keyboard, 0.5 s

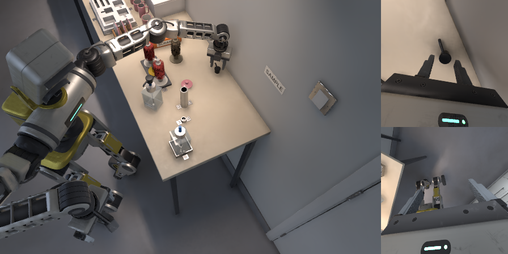R -248 823 174, 0 100 0, -33 0 -94, 110. L 148 1073 974, 0 100 0, 95 0 -31, 49. Base. Camera 1120, 1 87 50, 100 -1 0

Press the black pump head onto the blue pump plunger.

L> d1 f20 x1
